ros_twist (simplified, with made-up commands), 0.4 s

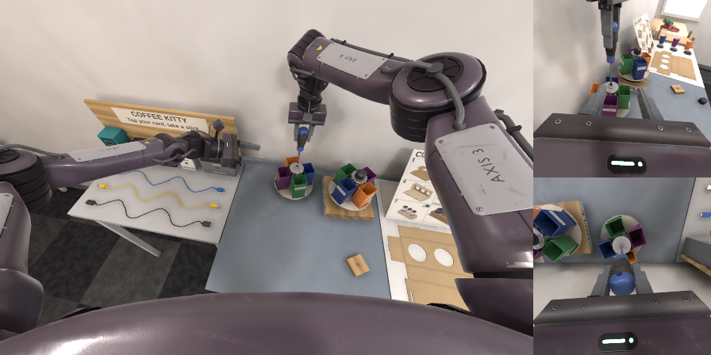R 644 -128 307, -1 0 -100, 11 99 0, 33. L 587 26 286, 13 -93 -34, -99 -14 1, 52. Base. Camera 130 1 793, 58 -1 -82, -1 -100 0

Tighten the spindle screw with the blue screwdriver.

right_twist: {linear: {x: -0.001, y: -0.002, z: 0.017}, angular: {x: -0.01, y: -0.01, z: 0.10}}
right_gripper: {position: 0.000}
left_twist: {linear: {x: 0.001, y: 0.000, z: -0.001}, angular: {x: 0.00, y: 0.00, z: 0.00}}
left_gripper: {position: 0.052}
cmd_vel: {linear: {x: 0.000, y: 0.000}, angular: {z: 0.000}}
